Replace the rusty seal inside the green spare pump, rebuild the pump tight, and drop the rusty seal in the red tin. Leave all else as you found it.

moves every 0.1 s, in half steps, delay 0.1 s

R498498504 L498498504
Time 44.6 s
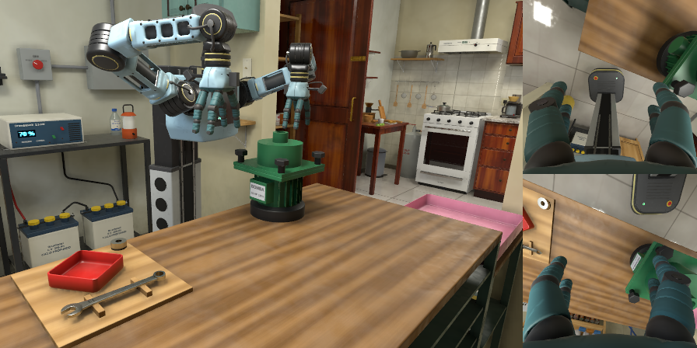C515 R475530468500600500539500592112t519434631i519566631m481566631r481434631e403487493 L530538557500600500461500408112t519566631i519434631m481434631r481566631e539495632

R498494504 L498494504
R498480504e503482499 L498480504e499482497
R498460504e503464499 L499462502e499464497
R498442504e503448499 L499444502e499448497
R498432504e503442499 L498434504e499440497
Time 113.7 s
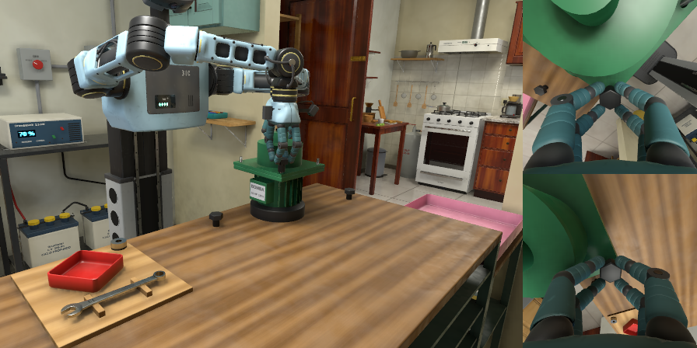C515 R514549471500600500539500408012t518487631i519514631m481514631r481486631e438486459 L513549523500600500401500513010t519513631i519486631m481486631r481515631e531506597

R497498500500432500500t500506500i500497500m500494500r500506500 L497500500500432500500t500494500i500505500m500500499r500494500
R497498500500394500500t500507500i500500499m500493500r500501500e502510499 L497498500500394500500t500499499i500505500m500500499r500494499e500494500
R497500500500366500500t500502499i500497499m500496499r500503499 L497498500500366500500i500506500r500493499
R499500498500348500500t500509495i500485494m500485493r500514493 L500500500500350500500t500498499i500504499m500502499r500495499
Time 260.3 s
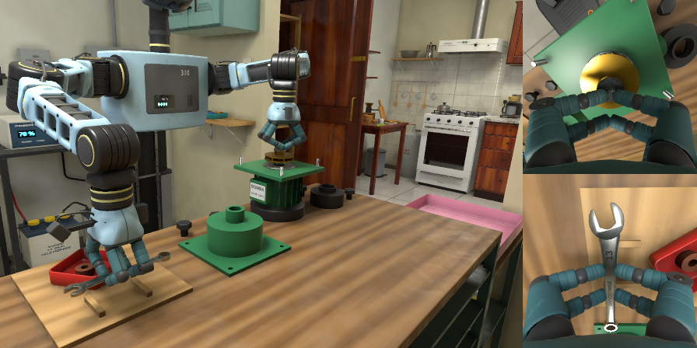C515 R446583380500600500428500569008t519488608i519512608m481512608r481489608e391510431 L514550493500600500598500517005t518511607i519490608m481494608r481507608e527492569

L476502515499666498500
L478502521499666498500e504508507
L481502524500668500500i500504498m500503498r500497498e505506512
L486502527500666500500t500497498i500505497m500504497r500496497
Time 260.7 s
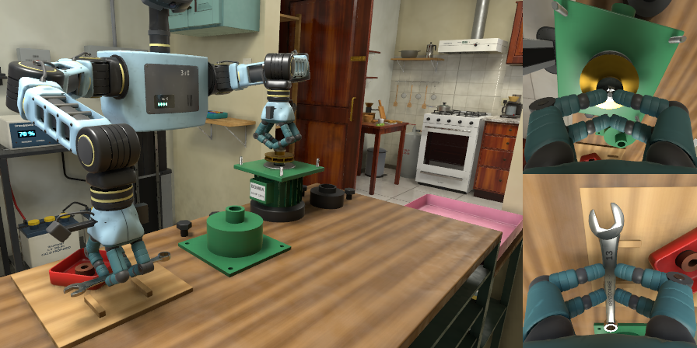C515 R446583380500600500428500569008t519488608i519512608m481512608r481489608e391510431 L511550494500600500577499436005t518510608i519490608m481494608r481507608e527494569

L492502531500668500500
L497502531500666500500t500496498i500506496m500505496r500495497
L505502530500668500500
L509502529500666500500i500507495m500506496r500494496
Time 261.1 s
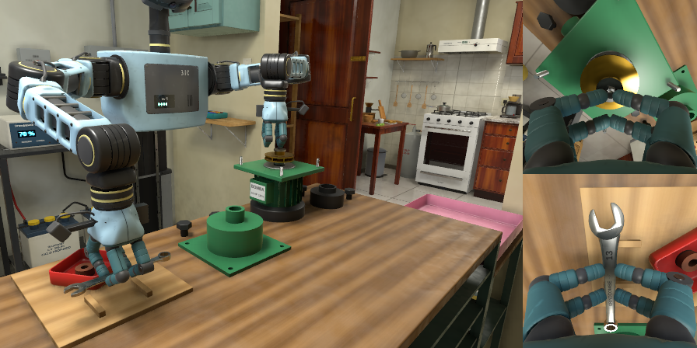C515 R446583380500600500428500569008t519488608i519512608m481512608r481489608e391510431 L509550497500600500499500400004t518511608i519490608m481494608r481506607e528495572

L515502527500666500500
L519502523500666500500t500495497i500508494m500507495r500493495e505508522
L523502517502666499500e503506513
L526502512502666499500t500494496i500510493m500508494r500492494e502506509
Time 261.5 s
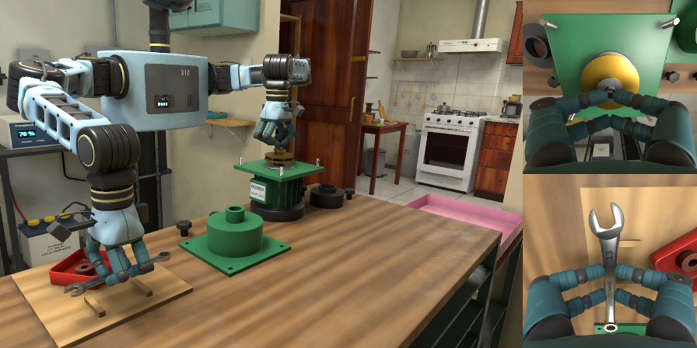C515 R446583380500600500428500569008t519488608i519512608m481512608r481489608e391510431 L511550501500600499421500438004t518510608i519490608m481494607r481506607e529497576

L526502506502666499500e501508502
L527502501500666500500e501510502
L525502495500668500500e500508497
L522502489500668500500
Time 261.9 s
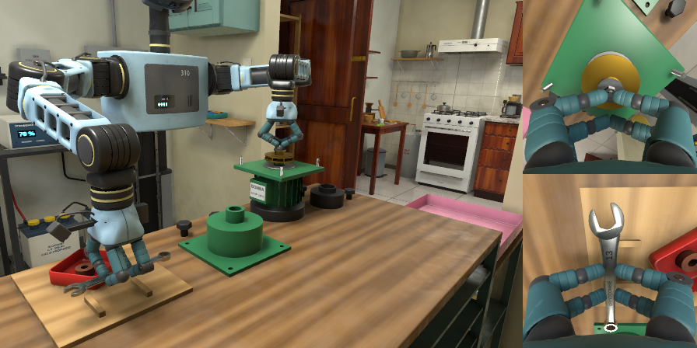C515 R446583380500600500428500569008t519488608i519512608m481512608r481489608e391510431 L515550502500600500403500523004t518510608i519490608m481495607r481505607e529498577

L518502484499666498500
L514502483499660498500
L509502482500646497500
L505502488500604497500
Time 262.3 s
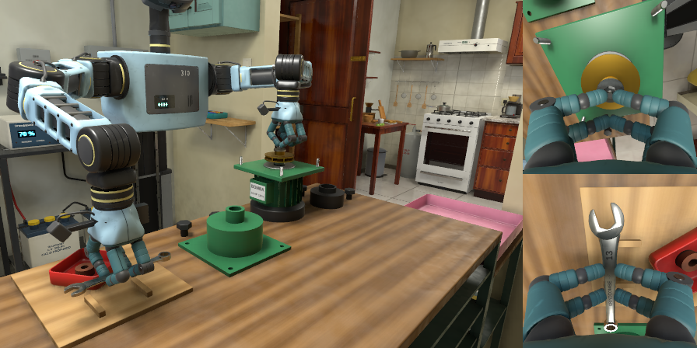C515 R446583380500600500428500569008t519488608i519512608m481512608r481489608e391510431 L518550499500600499456500590004t518510608i519490608m481495607r481505607e529499575

Rt500509495m500484485r500515487 L503502495502560499500
L501502502500526500500
hold
L501502504
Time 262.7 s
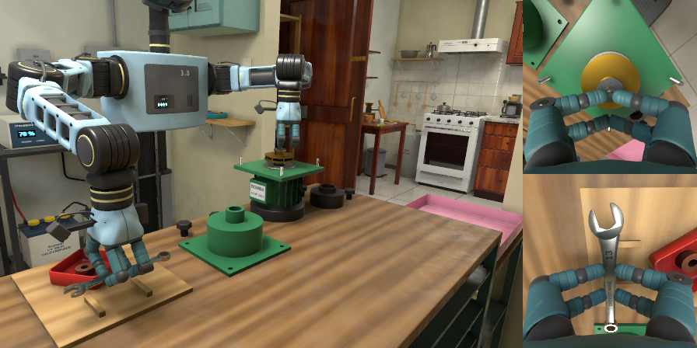C515 R446583380500600500428500569008t519488609i519512608m481512607r481489608e391510431 L518550497500600500500500600004t518510608i519490608m481495607r481505607e529499573

hold
Rt500510493i500484485m500484486r500516486 L501500504
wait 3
Li500509494m500507495r500493495
L501500504499492498500t500498499i500504498m500503498r500497498
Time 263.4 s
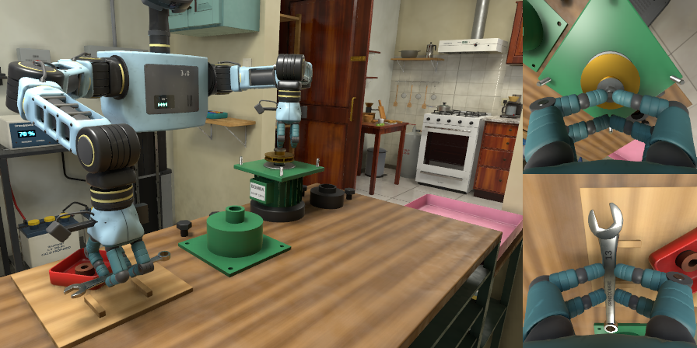C515 R446583380500600500428500569008t519488609i519511607m481511607r481489608e391510431 L518550497500600500502500600004t518510608i519490608m481495607r481505607e529500573

L501500510499462498500t500501500i500499500m500499500r500501500
L499500517500426500500t500503500i500497500m500496500r500504500
L494500521500388500500t500505500i500495500m500495500r500505500
L491498523500360500500t500504500
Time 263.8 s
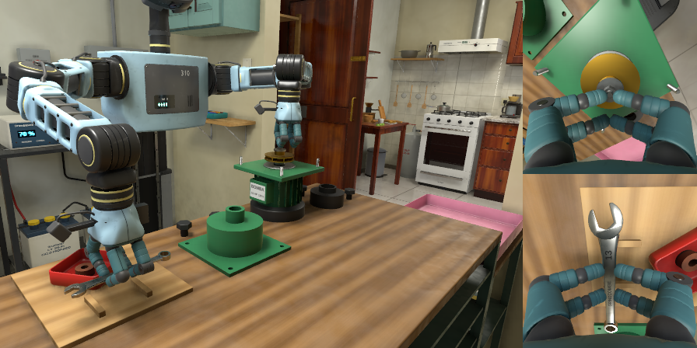C515 R446583380500600500428500569008t519488609i519511607m481511607r481489608e391510431 L518550498500600500480500598007t518512608i519489608m481492608r481508608e529499574

L484498521500344500500t500501500
Rt500511492i500484486m500484487 L480498520498338501500t500500501i500499501m500495501r500505501e502494512
L476498515498334501500m500496501r500504501e501492507
L475500511498334501500e500490503
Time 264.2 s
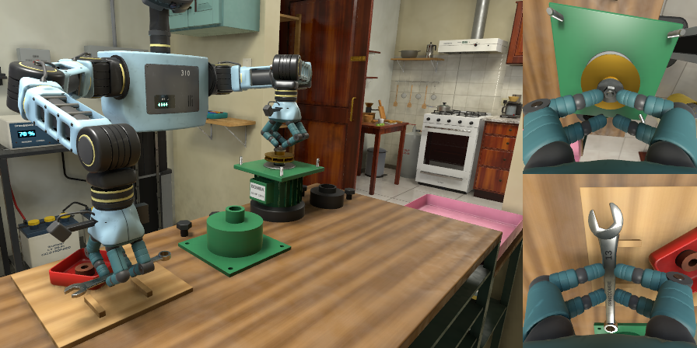C515 R446583380500600500428500569008t519488609i519511607m481511607r481489608e391510431 L516550501500600500415500552013t518514608i519485609m481488608r481512608e530499576

L474500506498334501500t500501501e498490494
L474500501500334500500
L475498495500334500500
L477498488498334501500
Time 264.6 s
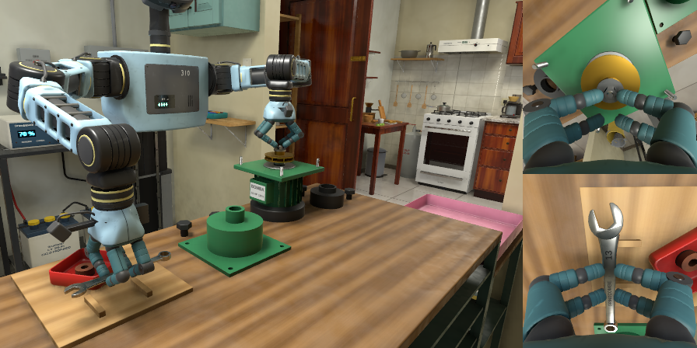C515 R446583380500600500428500569008t519488609i519511607m481511607r481489608e391510431 L512550501500600500406500466014t518515609i519485609m481486609r481514608e529497577

L481500484498334501500r500501501
L486500480498334501500
L492500478498334501500e491488471
L496498477498334501500
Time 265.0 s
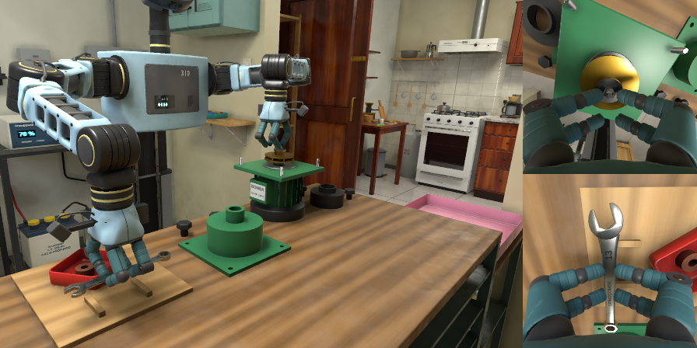C515 R446583380500600500428500569008t519488609i519511607m481511607r481489608e391510431 L509550499500600500467500406014t518515609i519485609m481486609r481515609e529497574

L502498477500334500500
L506498479498336501500
L511500482498346501500
L512500487498366501500
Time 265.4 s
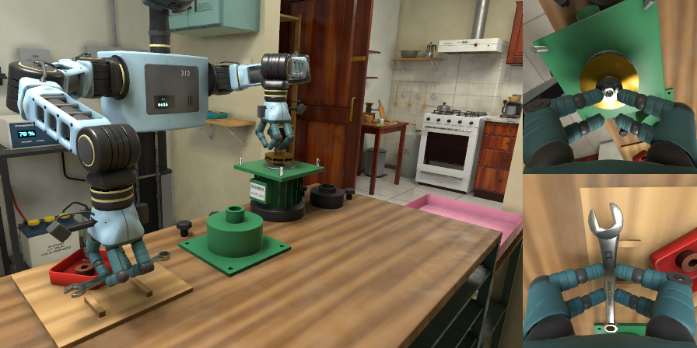C515 R446583380500600500428500569008t519488609i519511607m481511607r481489608e391510431 L510550495500600500553500415014t518515609i519485609m481486609r481515609e527495570

Ri500485487m500485488 L510500494500408500500
L506502498500448500500
hold
hold
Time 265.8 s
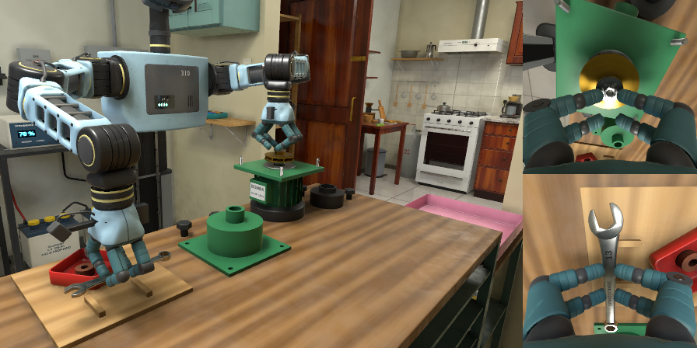C515 R446583380500600500428500569008t519488609i519512607m481511607r481489608e391510431 L511550493500600500587500450014t518515609i519485609m481486609r481515609e527494568

hold
hold
Lt500495500i500505500m500505500r500495500
L501498504500502500500
Lt500495500i500505500r500495500
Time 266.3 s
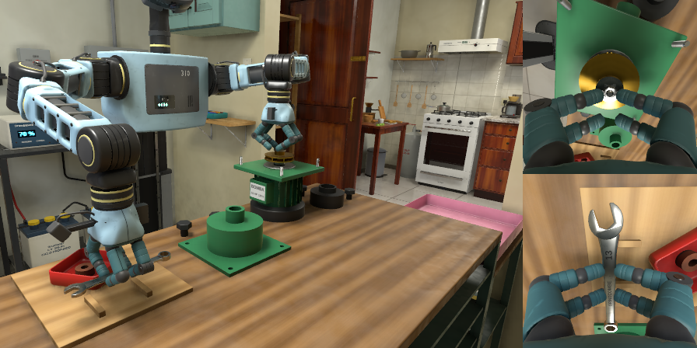C515 R446583380500600500428500569008t519488609i519512607m481511607r481489608e391510431 L511551493500600500588500452010t518513609i519487609m481487609r481513609e527494568

Lt500501500i500499500m500505501r500495500
L498500504500502500500t500501499i500499499m500505500r500495499
Lm500505500r500495500
L498500504500504500500t500497498i500504498m500501498r500498498
